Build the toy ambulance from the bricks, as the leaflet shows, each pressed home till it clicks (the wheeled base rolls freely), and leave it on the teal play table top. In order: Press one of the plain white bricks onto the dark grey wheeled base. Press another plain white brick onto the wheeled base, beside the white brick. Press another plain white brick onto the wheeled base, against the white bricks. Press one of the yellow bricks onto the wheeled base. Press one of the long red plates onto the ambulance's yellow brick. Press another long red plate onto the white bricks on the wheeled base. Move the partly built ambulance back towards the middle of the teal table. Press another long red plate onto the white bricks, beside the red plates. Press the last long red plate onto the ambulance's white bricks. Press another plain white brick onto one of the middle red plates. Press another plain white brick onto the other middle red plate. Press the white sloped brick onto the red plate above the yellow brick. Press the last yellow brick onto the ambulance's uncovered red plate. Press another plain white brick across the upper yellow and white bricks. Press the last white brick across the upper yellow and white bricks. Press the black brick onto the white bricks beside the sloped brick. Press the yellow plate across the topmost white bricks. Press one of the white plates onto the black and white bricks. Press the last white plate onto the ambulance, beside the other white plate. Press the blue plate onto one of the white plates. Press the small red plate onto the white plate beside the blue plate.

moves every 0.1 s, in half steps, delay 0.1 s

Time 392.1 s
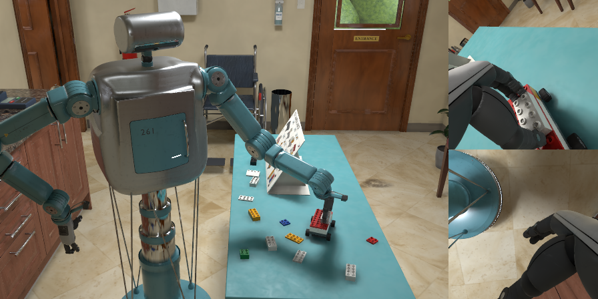C524 R366734596503555583491583445096t515488623i521606624m504606625e320630564 L599726614501600500463500407057t514489624i520417625m504417624e537663639

L495534502
hold
L495532502t504465493i500522497m501510499
L496522500t501485499i500509500m500504500
L497508501t500501500i500499500m499500500
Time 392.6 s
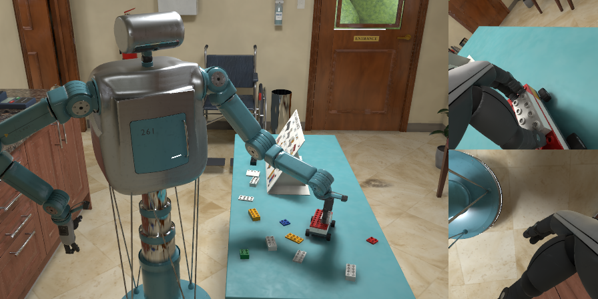C524 R366734596503555583491583445096t515488623i521606624m504606625e320630564 L599726614501600500463500407057t514489624i521417625m504417624e537664639

L499504502m500499500
L499502502t500501500i500499500m500499500
Lt500501500i500498500m500498500
Lt500504500i500496500m500496500
L500500500t500510499i500489500m500490500
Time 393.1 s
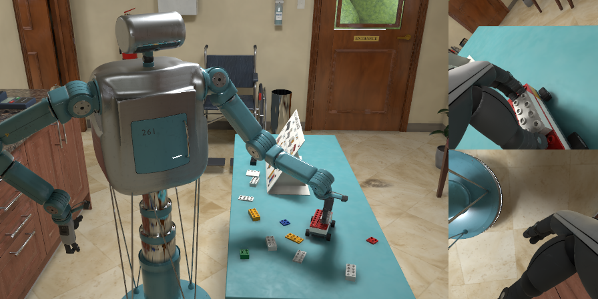C524 R366733596503555583491583445096t515488623i521606624m504606625e320630564 L599726614500600500462500407063t514493624i521415625m503414624e537664639

Lt501507500i500489500m501492501
Lt501503500
Lt501499500i500501500
Li500504500
Lt500499500m500501500
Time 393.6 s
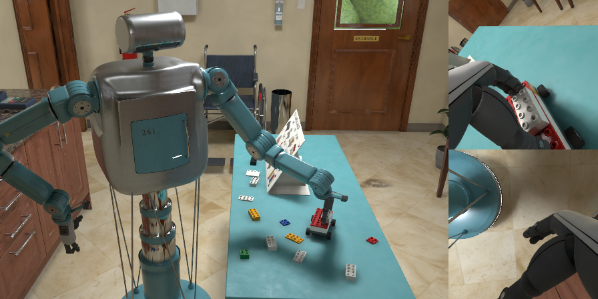C524 R366733596503555583491583445096t515488623i521606624m504606625e320630564 L599726614500600500462500407079t515499624i521405625m504405625e537664639

hold
hold
hold
L502472501m500500501
L509444500
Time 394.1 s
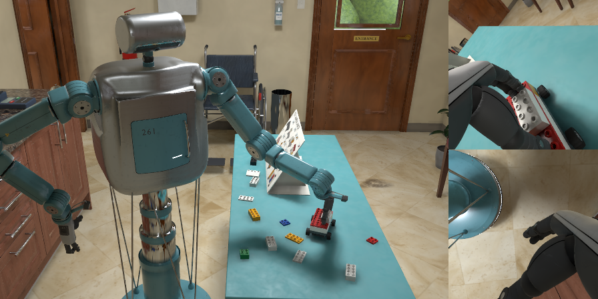C524 R366733596503555584491583446096t515488623i521606624m504606625e320630564 L599724614500600500462500407077t515499624i521407625m504406625e537664640

L539442497m500501500
L570456495m500502499
L581470494
L572482496m500501500
L541492498
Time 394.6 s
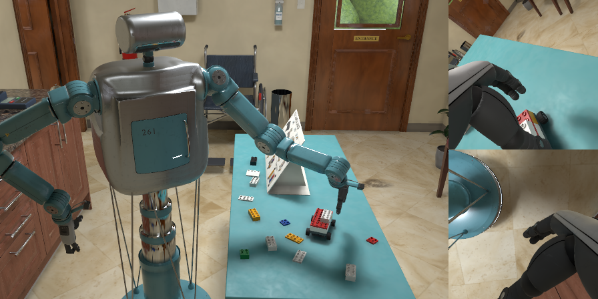C524 R366733596503555584491583446096t515488623i521606624m504606625e320630564 L613714613499600500463499407076t515499624i521407625m504408625e545656635

L513496500
L502500501
hold
hold
B501500499
B508499494
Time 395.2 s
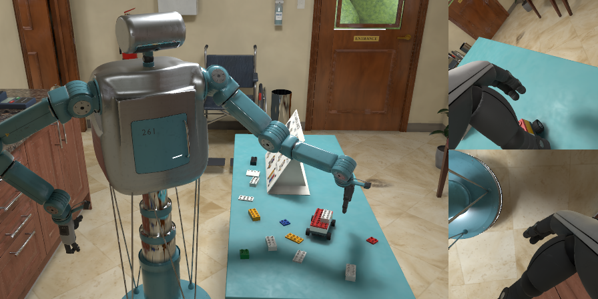C524 R366733596503555584491583445096t515488623i521606624m504606625e320630564 L617713613500600500462500407076t515499624i521407625m504408625e548652631

B520497484
B534495473
B546493463
B555492457
B558491454
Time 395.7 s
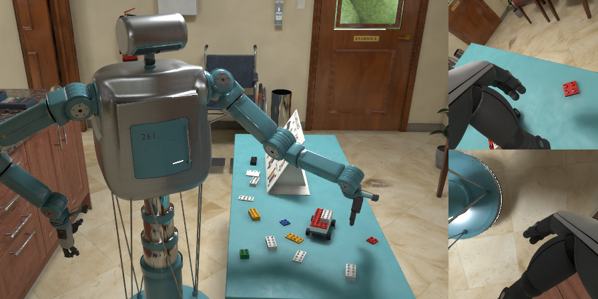C524 R368733588510555583487583446096t515488623i521606624m504606625e320630560 L619713586500600499455499411076t515499624i521407625m504408625e552652609

B557491455
B552491458
B543493465
B531495474
B517498486
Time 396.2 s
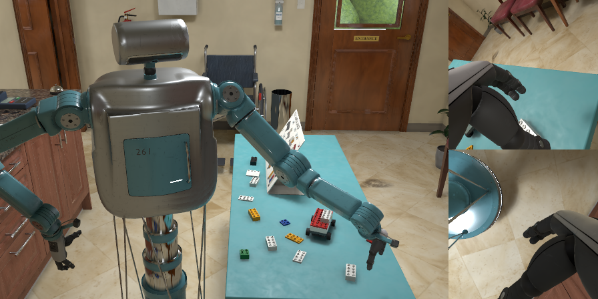C524 R370734569524555580478583450096t515488623i521606624m504606625e318630550 L617713524500600500441500419076t515499624i521407625m504408625e555652556

hold
hold
hold
hold
hold
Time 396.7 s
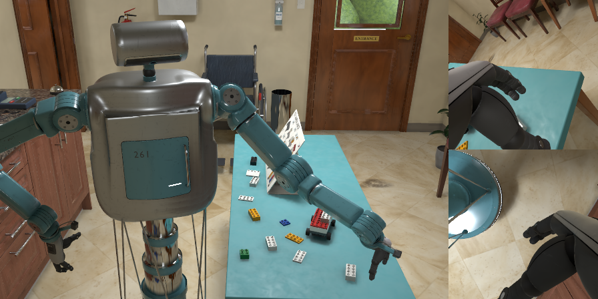C524 R370733569525555580477583450096t515488623i521606624m504606625e318630550 L617713520500600500440500420076t515499624i521407625m504408625e555652555

hold
hold
L494500521500494500500
L489504544501486498500
L484520568501478498500
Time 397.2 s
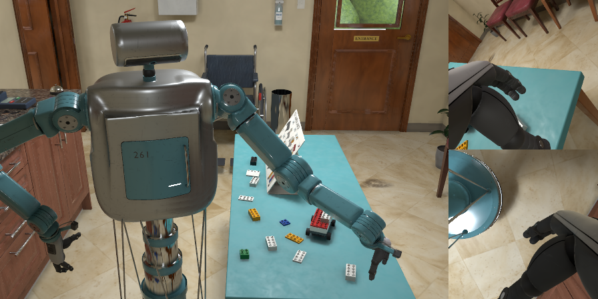C524 R370733568525555580477583450096t515488623i521606624m504606625e318630550 L616713521500600500441500419076t515499624i521407625m504408625e555653556

L476540582500472500500
L474552588499468502500
L475554586500466500500
L478552574500472500500
L482550558502480501500
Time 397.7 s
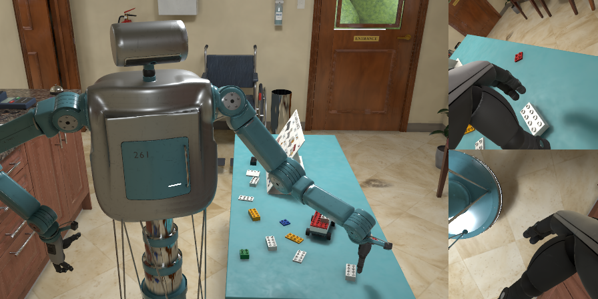C524 R370733568525555580477583450096t515488623i521606624m504606625e318630550 L611723542500600500463500407076t515499624i521407625m504408625e552661570

L489546535502488501500
L494538517
L497522505
L499508502
hold
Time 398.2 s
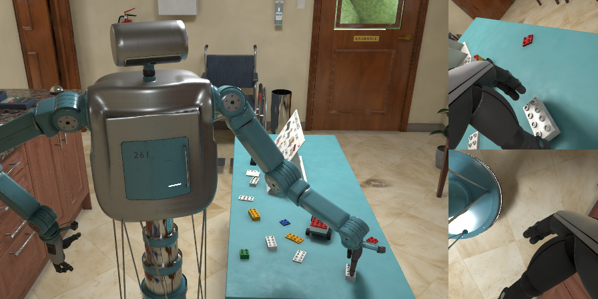C524 R370733568525555580477583450096t515488623i521606624m504606625e318630550 L608734551500600500473500404076t515499624i521407625m504408625e550664573

hold
L500508500
L502516501500498500500t500497500i500503500m500502500
L502524501t500494501i500505501
L500526500t500497500m500502500
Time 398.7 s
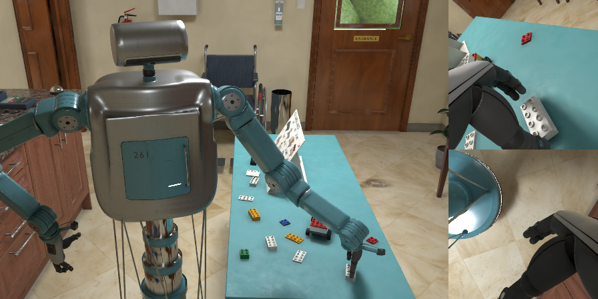C524 R370733568525555580477583450096t515488623i521606624m504606625e318630550 L608737551500600500474500404071t515496624i521410625m504410625e550663571

L500522500t500495500i501506500m500505500
L500512500i501504500m500505500
Lt500496500i500504500m500505500
L500502500t500495500i500505500m500505500
Lt500501500i499500500m500505500
Lt500491500i500505500m500502500
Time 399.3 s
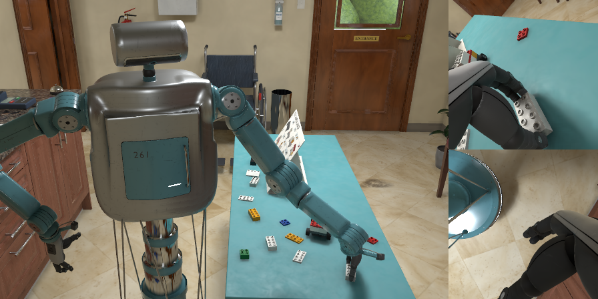C524 R370733568525555580477583450096t515488623i521606624m504606625e318630550 L608740551500600500473500404061t515493624i521416626m504417625e550662569

L500496500t501475497i500514499m500506499
L500470500500502500500t503462492i500523496m500511497
L500438500500508500500t503462491i499524495m500513497
L501410503500524500500t503461490i499527495m500515497
L499392506500540500500e509502589
L497382510500554500500e516488602
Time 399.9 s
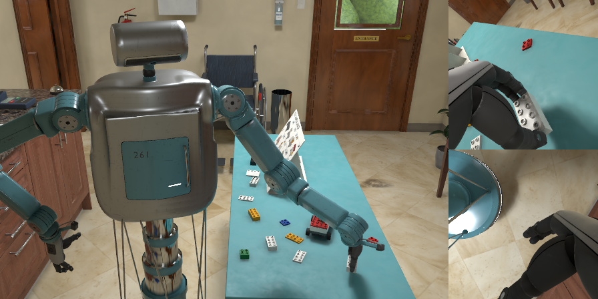C524 R370733568525555580477583450096t515488623i521606624m504606625e318630550 L608728551500600500466500406057t515489624i521417625m504416625e549665578

L496378512499564502500e522476603
L496380516501570503500e523466601
L495384520502572501500e521456600
L492392525502572501500e513450598
L492398529501572503500e504450594
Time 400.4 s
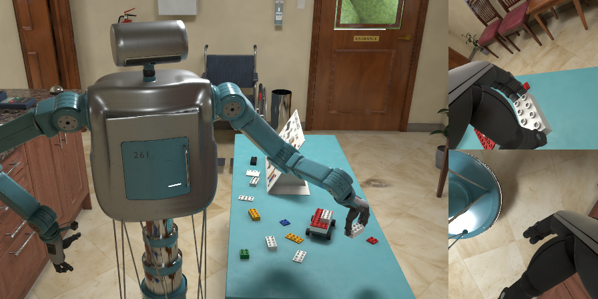C524 R370733568525555580477583450096t515488623i521606624m504606625e318630550 L608697554501600500420500439057t515489624i521417625m504416625e554658604

L492404534501574503500e490454591
L490408538500574500500e476460587
L487416547500572500500e461466581
L485426557500570500500e450472578
L483446570500572500500
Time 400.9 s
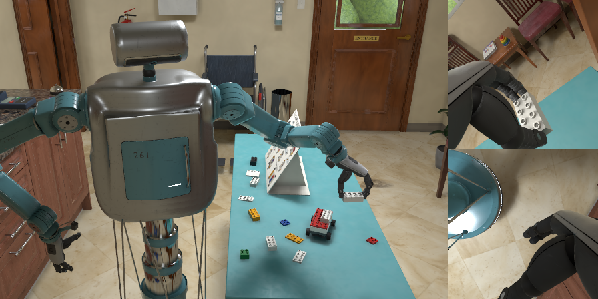C524 R370733568525555580477583450096t515488623i521606624m504606625e318630550 L605672564500600500400500502057t515489624i521417625m504416625e550647628

L479470581500572500500
L478496588500572500500e413504548
L478522588500572500500e419512531
L479544581500572500500e436516515
L479558577500572500500e456518503
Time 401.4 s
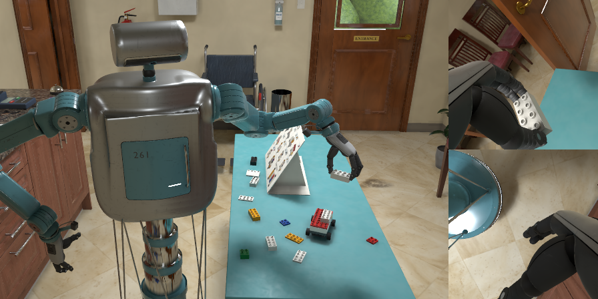C524 R370734568525555580477583450096t515488623i521606624m504606625e318630550 L599666585500600500423500563057t515489624i521417625m504416625e530644644

L478568574500574500500e475510501
L481572573502574501500e494496504
L481580573502572501500
L483588570501572498500
L485600562501570498500
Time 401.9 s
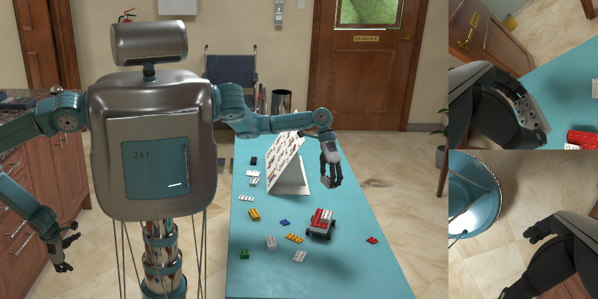C524 R370733568525555580477583450096t515488623i521606624m504606625e318630550 L594684605499600500478500597057t515489624i521417625m504416625e524646645

L486606549503566499500
L490602533503554499500
L495592520502542501500
L497574510502528501500
L500556504503514499500
